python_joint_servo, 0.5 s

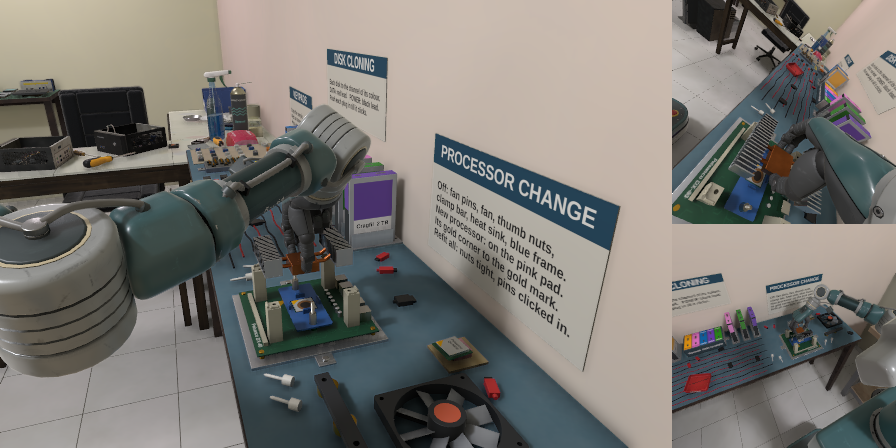R joints 76 49 -70 85 111 -75 -55, 564 -141 105, 1 3 -100, 6 100 3, 37, tips 15 20 124, 23 72 125, 7 72 125, -10 40 59, -21 39 53. Torso joints 607. Base. Camera 371 -773 429, 34 86 -38, 93 -37 -1
arm.servo_j([1.328, 0.850, -1.225, 1.482, 1.930, -1.302, -0.962])
arm.gripper.move(0.037)
arm.move_thumb(0.015, 0.020, 0.124)
arm.move_index(0.023, 0.072, 0.125)
arm.move_middle(0.007, 0.072, 0.125)
arm.move_ring(-0.010, 0.040, 0.059)
arm.move_little(-0.021, 0.039, 0.053)
torso.move(0.607)
base.move(0.000, 0.000, 0.000)

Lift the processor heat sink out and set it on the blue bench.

arm.servo_j([1.466, 0.589, -1.247, 1.322, 1.896, -1.327, -0.821])
arm.gripper.move(0.022)
arm.move_thumb(0.016, 0.037, 0.120)
arm.move_index(0.023, 0.064, 0.123)
arm.move_middle(0.006, 0.063, 0.122)
arm.move_ring(-0.010, 0.041, 0.057)
arm.move_little(-0.021, 0.040, 0.052)
torso.move(0.608)
